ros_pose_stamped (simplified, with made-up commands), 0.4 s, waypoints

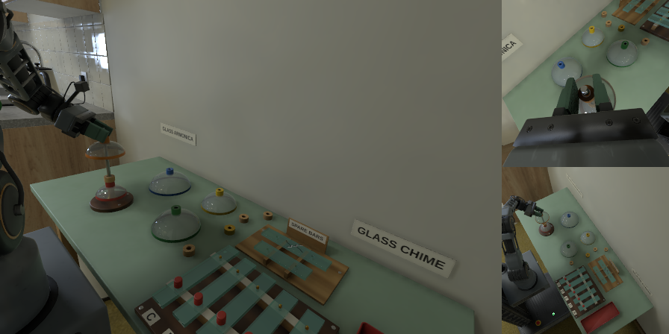R 366 328 227, 67 -55 -50, -63 -77 0, 26. Camera 84 -444 439, 73 58 -36, 64 -76 8
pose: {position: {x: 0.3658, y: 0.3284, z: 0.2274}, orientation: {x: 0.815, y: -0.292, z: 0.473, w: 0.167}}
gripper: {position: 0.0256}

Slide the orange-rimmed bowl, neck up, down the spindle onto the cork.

pose: {position: {x: 0.3668, y: 0.3285, z: 0.1509}, orientation: {x: 0.815, y: -0.292, z: 0.472, w: 0.166}}
gripper: {position: 0.0000}
